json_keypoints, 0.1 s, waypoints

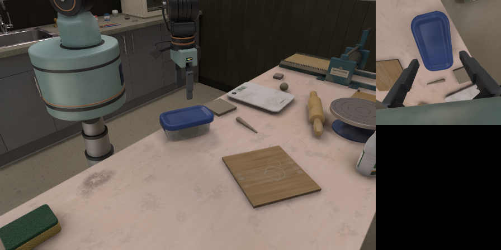R 312 -482 146, 0 0 -100, -7 100 0, 77. Camera 105 -1174 479, 25 81 -53, 95 -30 -1
{"arm": {"points": [311.5, -481.4, 265.9, 315.2, -530.0, 146.1, 308.4, -433.7, 145.7]}}

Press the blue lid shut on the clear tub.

{"arm": {"points": [308.7, -475.2, 292.7, 311.5, -526.2, 173.2, 304.2, -426.5, 172.3]}}
